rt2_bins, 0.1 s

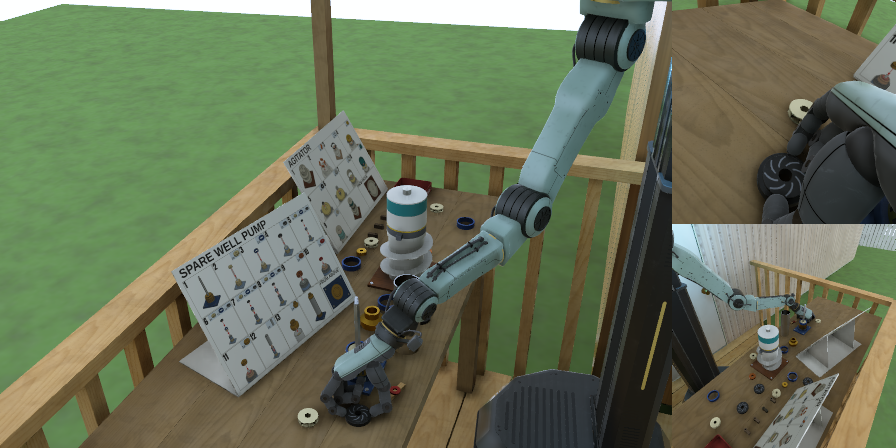R 509 607 4, -10 37 -92, 97 26 0, 28, tips 21 23 131, 23 88 130, 8 53 89, -13 48 78. Base. Camera 261 1517 994, 25 -83 -50, -96 -26 -4

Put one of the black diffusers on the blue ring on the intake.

0 128 128 128 128 128 128 226 128 128 128 128 128 128 128 128 128 128 128 127 128 128 128
